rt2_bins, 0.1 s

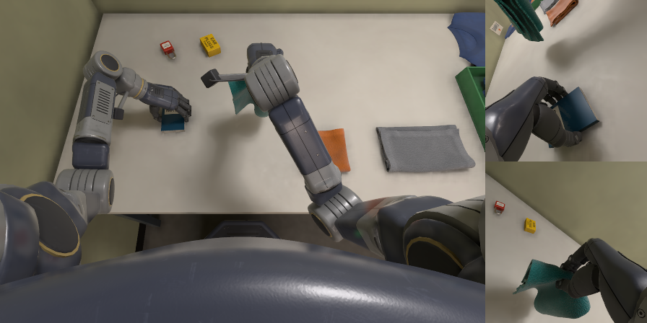R 496 -30 207, 24 0 -97, 97 0 24, 5, tips 15 30 126, 23 49 125, 5 50 126, -13 47 121, -28 49 110. L 497 225 17, 0 0 -100, -5 100 0, 69, tips 16 -5 124, 21 -89 126, 4 -89 125, -12 -89 121, -28 -85 109. Base. Head 0 69. Camera 90 1 683, 36 0 -93, 0 -100 0

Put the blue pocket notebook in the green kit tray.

0 128 128 128 128 128 128 255 128 128 128 128 128 128 128 128 128 128 128 128 128 128 128 128 128 134 128 128 128 112 128 128 128 128 128 128 128 128 128 128 128 128 128 128 128 128 128 128 128 128
